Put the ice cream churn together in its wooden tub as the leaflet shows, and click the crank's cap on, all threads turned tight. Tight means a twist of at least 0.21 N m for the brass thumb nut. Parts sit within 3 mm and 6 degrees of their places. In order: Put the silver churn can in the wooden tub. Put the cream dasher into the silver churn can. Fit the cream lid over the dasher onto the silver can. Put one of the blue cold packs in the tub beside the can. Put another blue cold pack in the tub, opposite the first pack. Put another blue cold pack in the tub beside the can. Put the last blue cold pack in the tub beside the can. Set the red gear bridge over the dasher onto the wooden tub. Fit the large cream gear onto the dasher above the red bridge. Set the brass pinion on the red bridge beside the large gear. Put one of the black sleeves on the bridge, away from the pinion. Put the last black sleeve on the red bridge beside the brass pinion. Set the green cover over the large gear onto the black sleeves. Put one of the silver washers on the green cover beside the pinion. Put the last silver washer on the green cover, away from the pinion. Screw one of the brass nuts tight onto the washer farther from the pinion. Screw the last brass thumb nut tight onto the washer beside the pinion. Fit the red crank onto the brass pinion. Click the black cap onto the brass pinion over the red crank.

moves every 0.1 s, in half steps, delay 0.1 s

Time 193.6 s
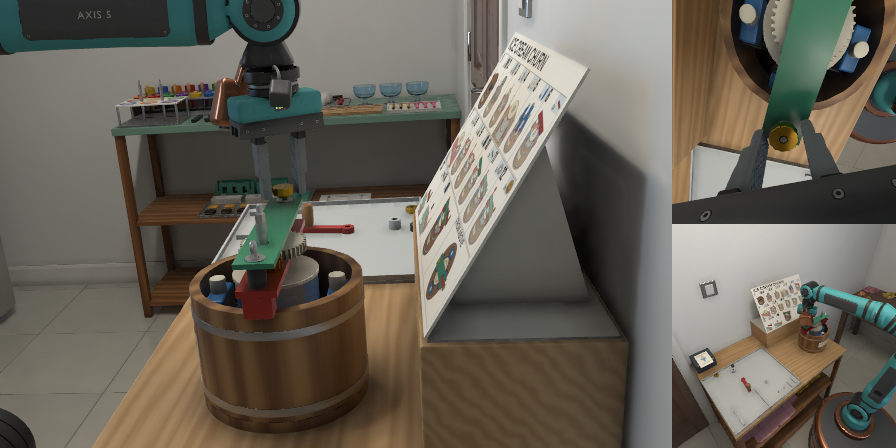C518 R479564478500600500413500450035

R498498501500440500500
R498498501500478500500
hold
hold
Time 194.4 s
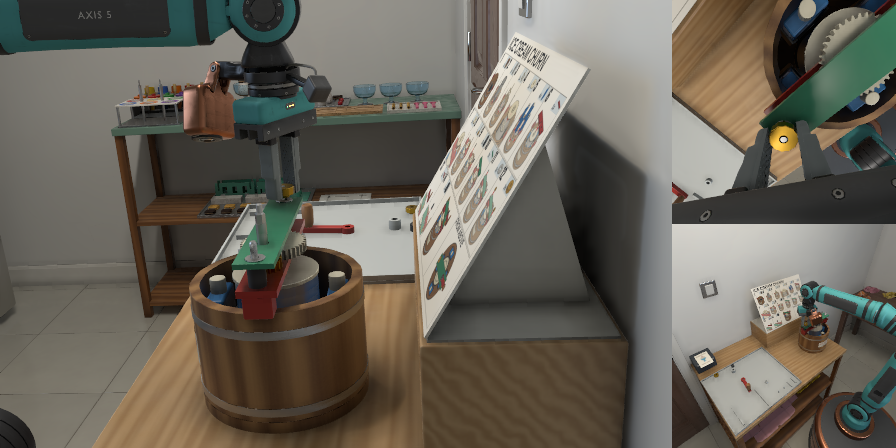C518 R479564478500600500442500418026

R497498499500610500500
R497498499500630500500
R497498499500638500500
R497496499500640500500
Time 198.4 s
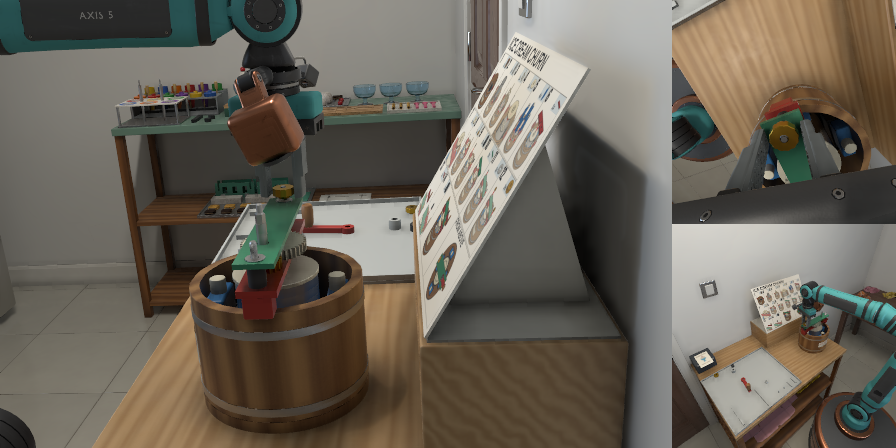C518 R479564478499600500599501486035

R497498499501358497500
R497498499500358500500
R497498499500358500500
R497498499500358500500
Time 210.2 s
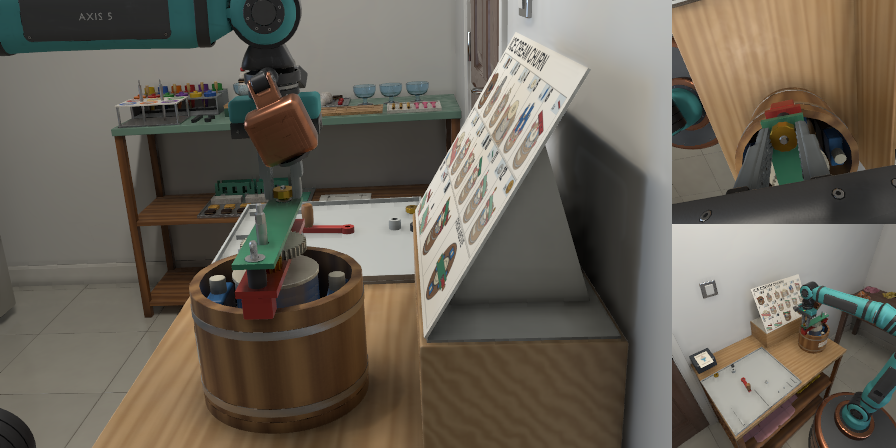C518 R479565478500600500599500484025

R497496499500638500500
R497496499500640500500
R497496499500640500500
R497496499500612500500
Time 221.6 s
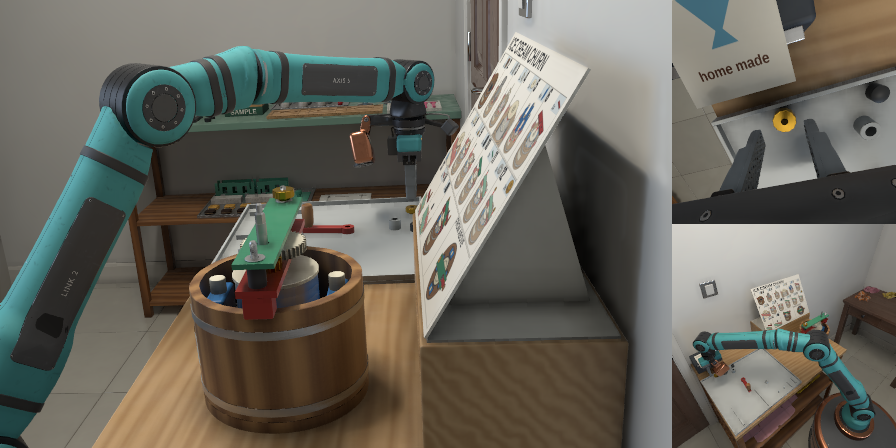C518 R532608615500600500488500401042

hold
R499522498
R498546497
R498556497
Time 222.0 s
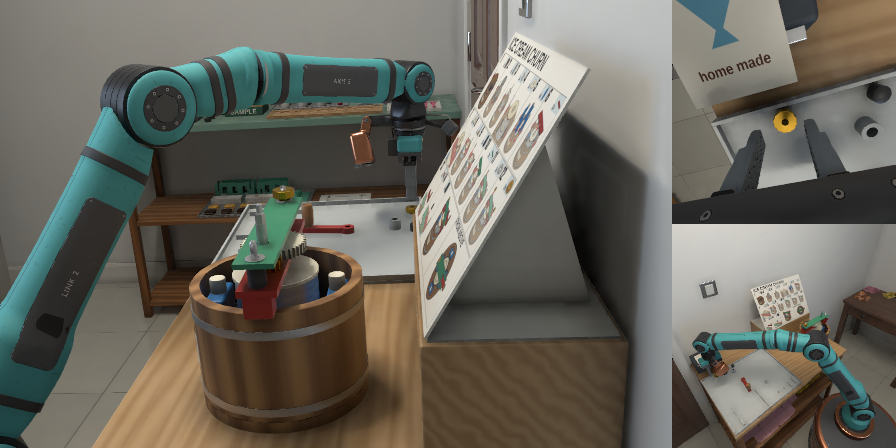C518 R533609615500600500488500401042

R498544497
R496520498
R497506499
hold
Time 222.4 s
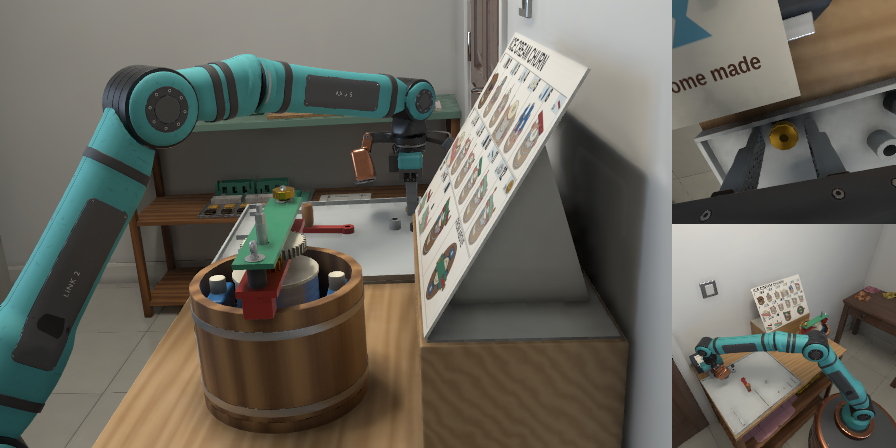C518 R533617615500600500488500401042

hold
hold
R497496499500500500460
R497496499500500500460
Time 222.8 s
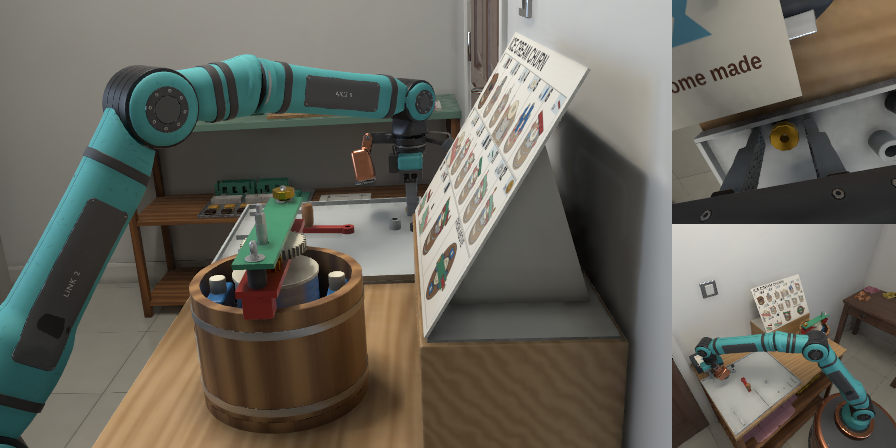C518 R533617615500600500488500401040

R497496499500500500471
hold
R498490497
R496460489
R492428474499502498500
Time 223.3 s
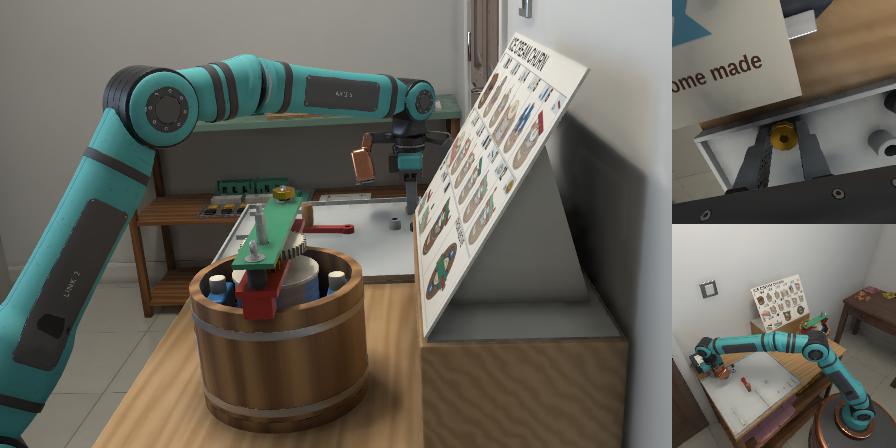C518 R533617615500600500488500401027

R480408437501504497500
R469410400500508500500
R459422367500510500500
R454436354500512500500
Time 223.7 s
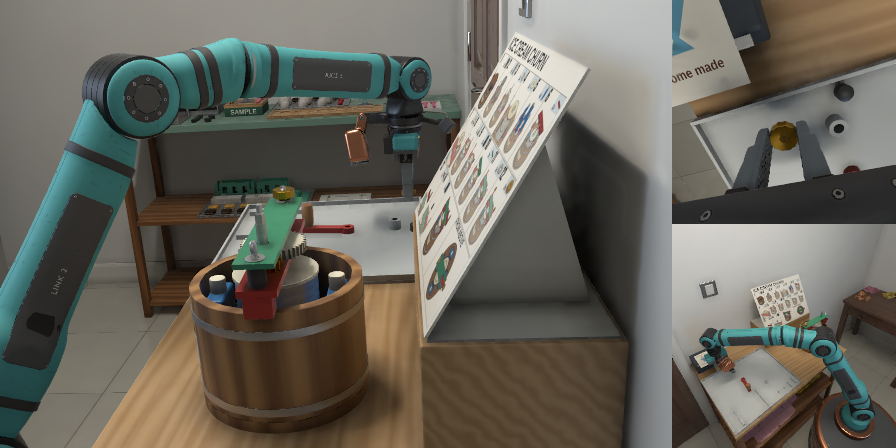C518 R529603604500600500485500401027

R453444349500512500500
R453446349500512500500
R453446349498512501500
R453446349498512501500
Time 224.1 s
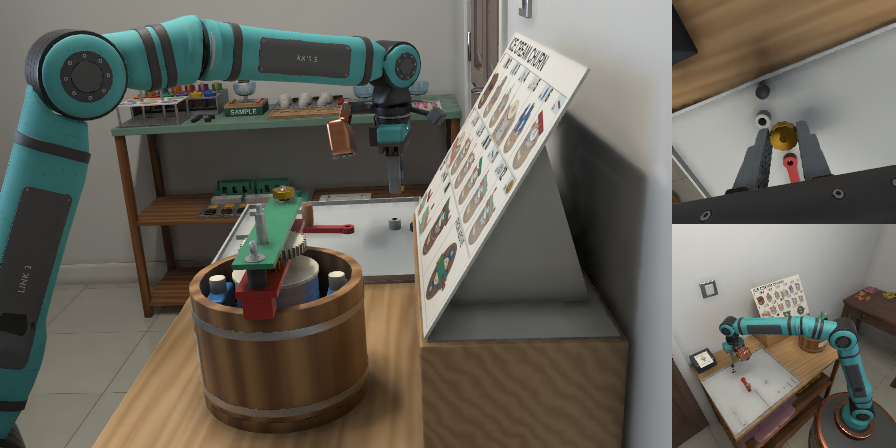C518 R522594579500600501479501402027

R453446349498512501500
R453446349500512500500
R454446347500512500500
R454446347497512499500
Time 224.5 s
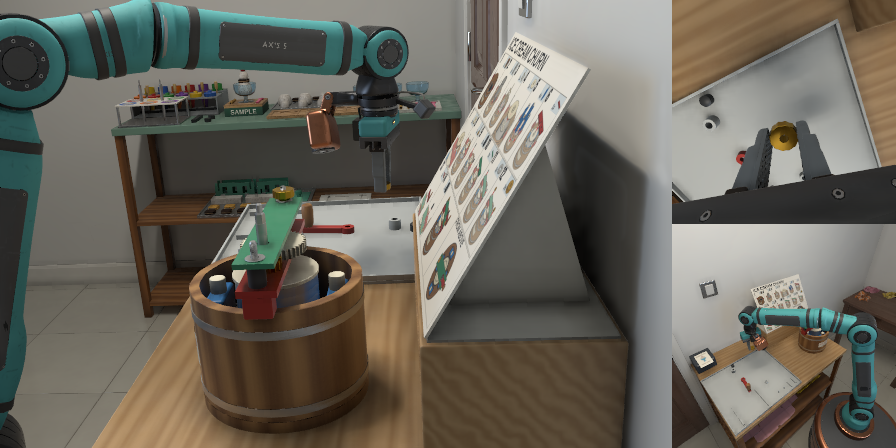C518 R514586554500600501472501404027

R454446347497514499500
R453446349497512499500
R453444349500512500500
R452444348498512501500
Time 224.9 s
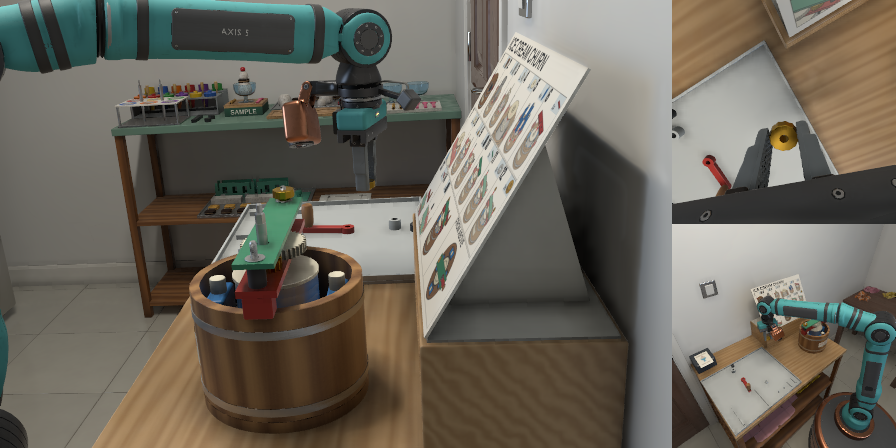C518 R506578529501600501465501406027

R454446347498512501500
R454446347498514501500
R455446348498512501500
R454446347498512501500
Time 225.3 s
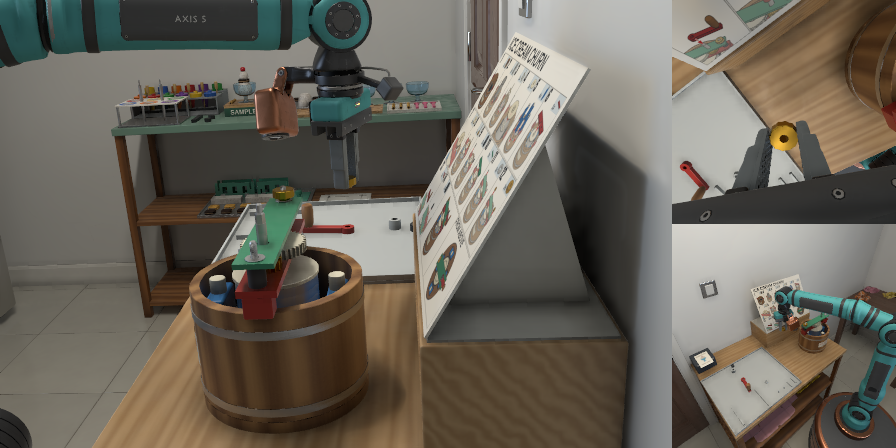C518 R499569504500600501459501409027

R454446347497512499500
R454446347497512499500
R454444347497512499500
R455446348498512501500
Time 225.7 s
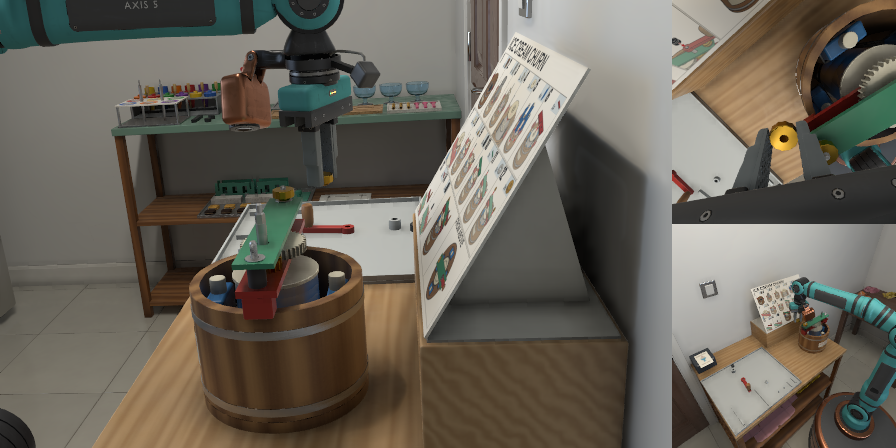C518 R491561479500600501453501412027

R454446347500514500500
R454446347498514501500
R454446347497512499500
R455452348497512499500
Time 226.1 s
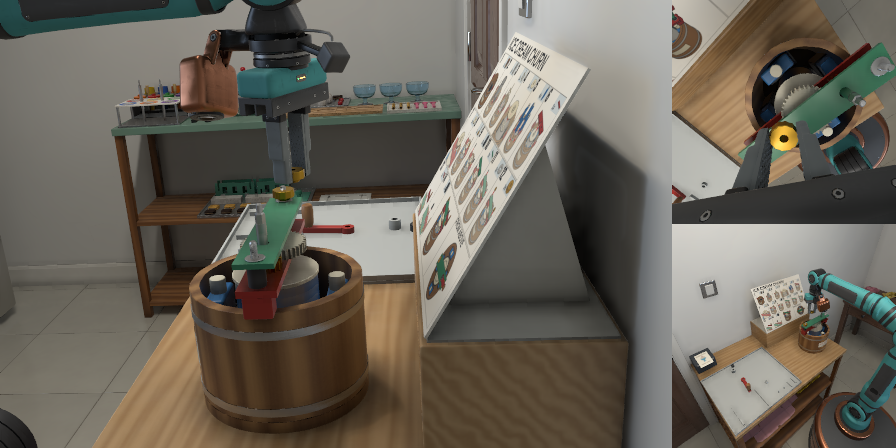C518 R483552454500600501446501416027

R458480354497512499500
R461516366498512501500
R472552403
R484568444
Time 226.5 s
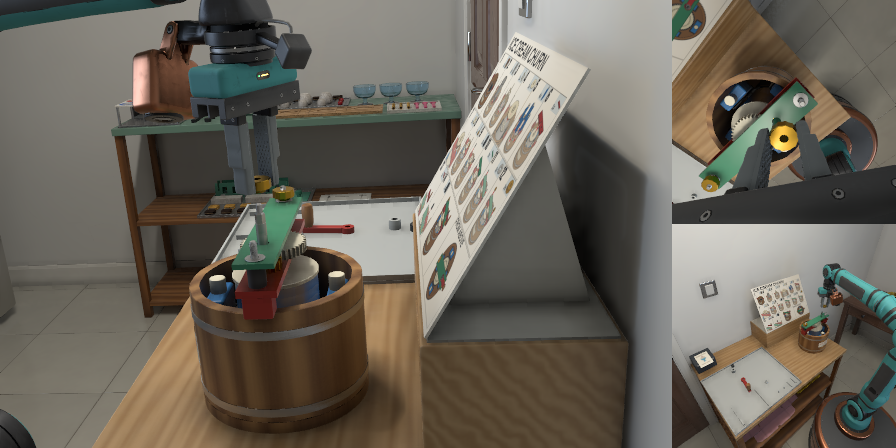C518 R476550431501600501441501419027

R494554478
R497530495
hold
R498500501
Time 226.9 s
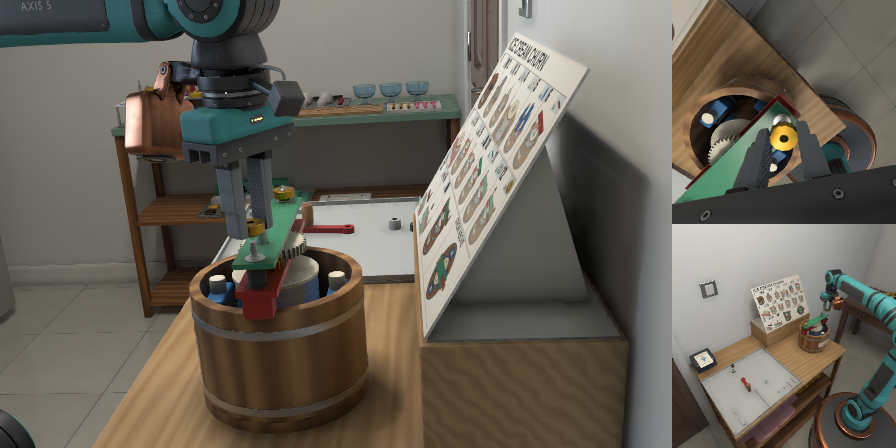C518 R475559426500600500440500420027

hold
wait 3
R499498503
hold
hold
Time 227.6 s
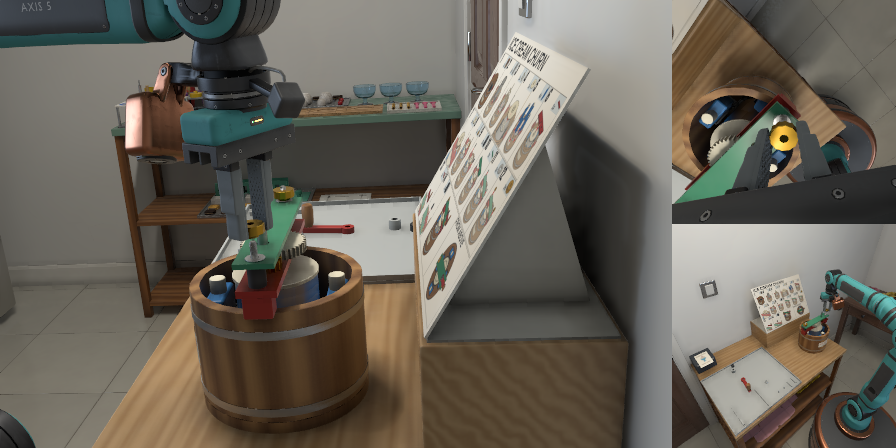C518 R475559426500600500440500420027

hold
R498500501
R498504504
R498512504
R498518504
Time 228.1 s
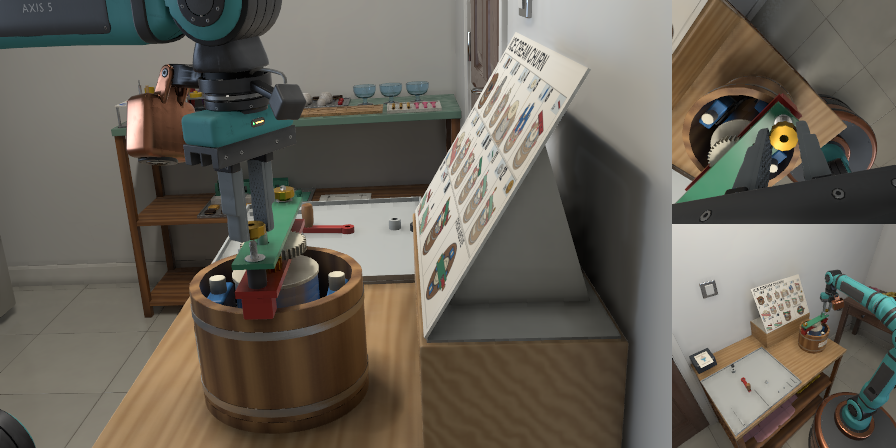C518 R475559426500600500440500420027

R498522501
R498522501
R498516501
hold
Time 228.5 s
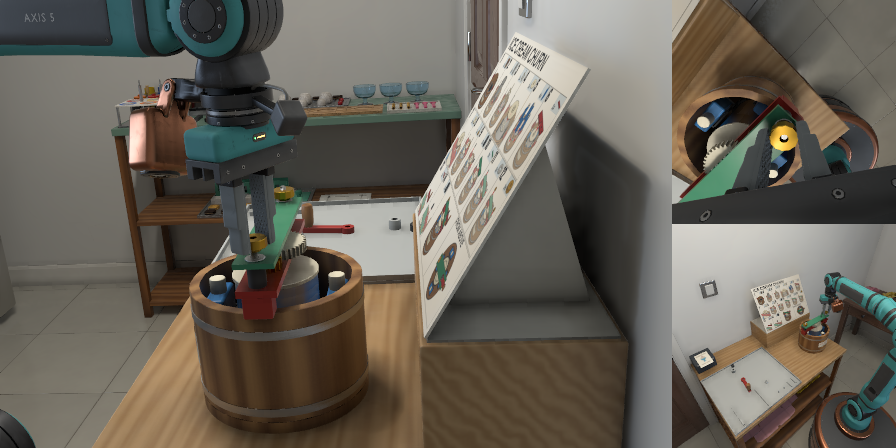C518 R475563426500600500440500420027

hold
R498502501500530500500
R498502501500562500500
R498502501500600500500
R498502501502622499500
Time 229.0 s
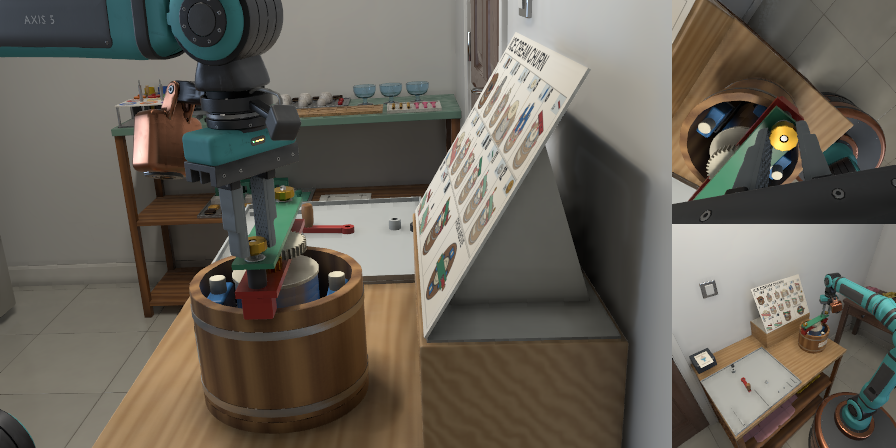C518 R475564426500600500430500428026

R498502501502636499500
R498502501500642500500
R500502500500642500500
R500500500502642499500
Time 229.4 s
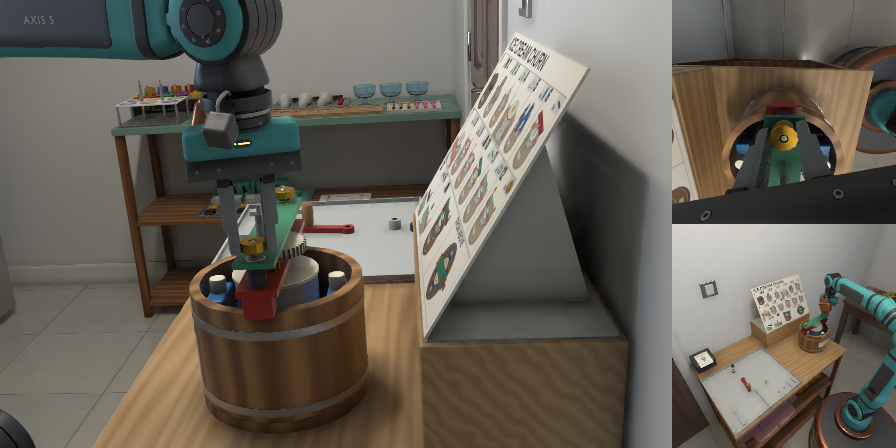C518 R475564426500600500400500493026

R500500500502642499500
R500500500502642499500
R500500500500642500500
R500500500500644500500
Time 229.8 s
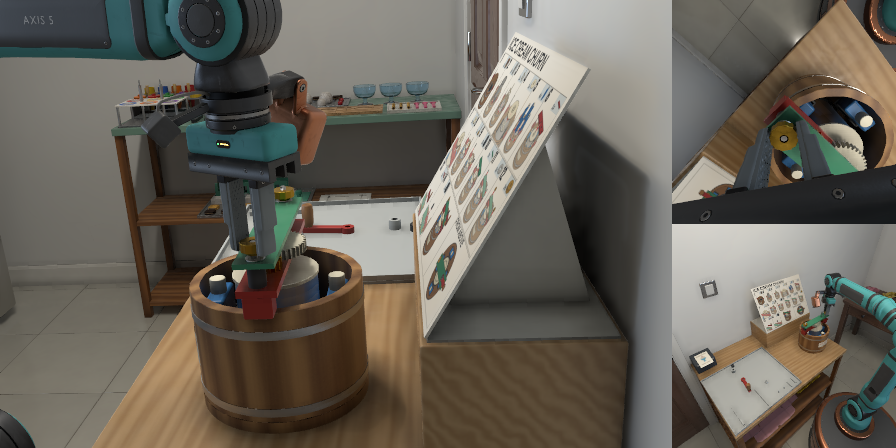C518 R475564426500600500426500568026

R500500500500644500500
R500500500500644500500
R500500500500642500500
R500500500500642500500
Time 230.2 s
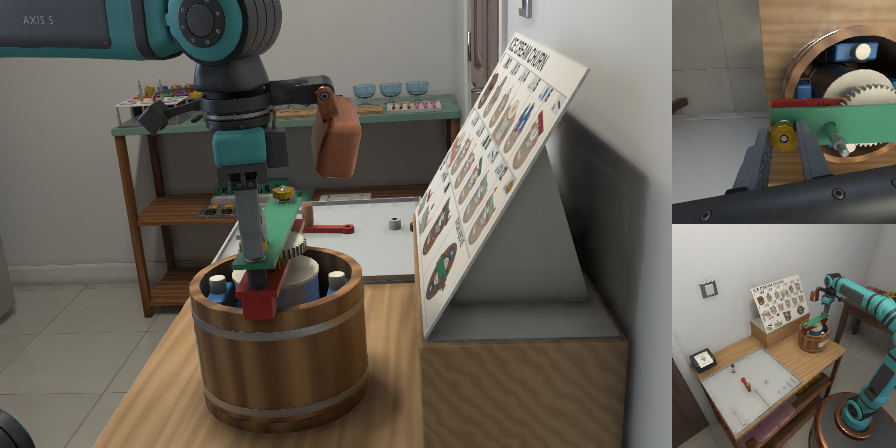C518 R475564426501600500499500600026

R500500500500642500500
R500500500500642500500
R500500500500642500500
R500500500500642500500
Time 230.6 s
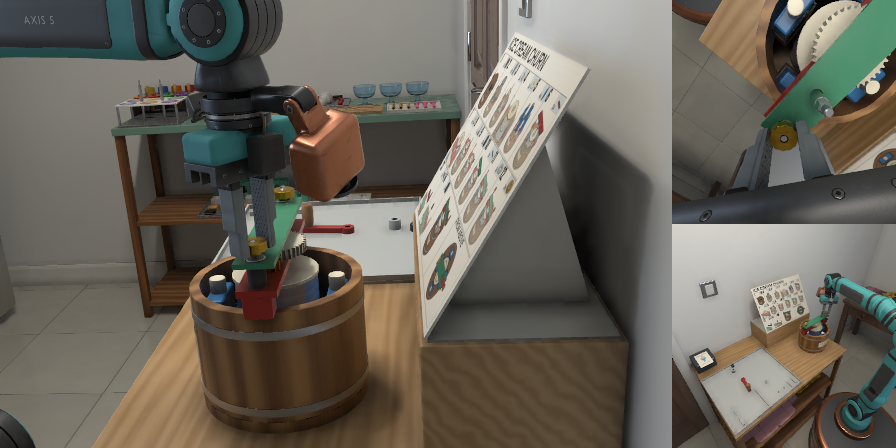C518 R475564427500600500572500569026

R500500500500644500500
R500500500500644500500
R500500500500644500500
R500500500500642500500
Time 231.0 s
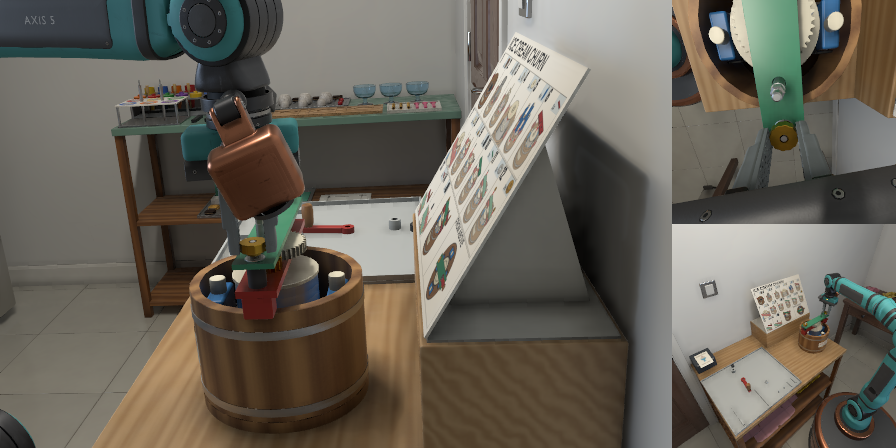C518 R475564427500600500600500494026

R500500500500642500500
R500500500500642500500
R498500501500642500500
R498500501500642500500
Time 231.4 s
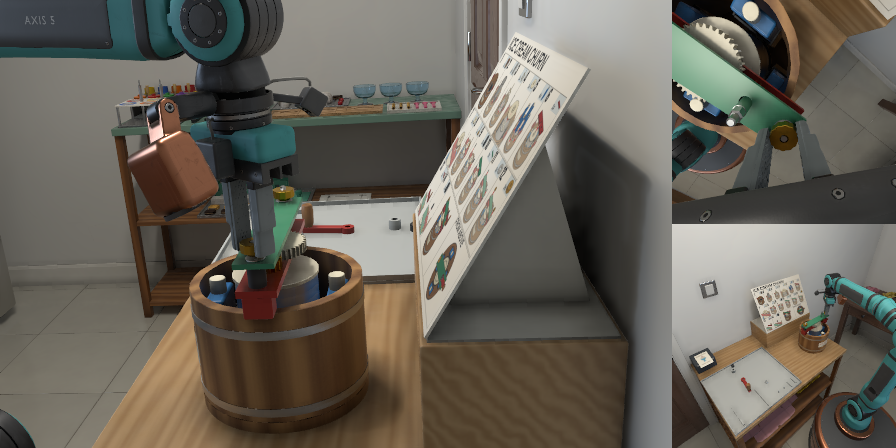C518 R475564427500600500564500424026

R498500501500642500500
R498500501501610502500
R498500501500566500500
hold
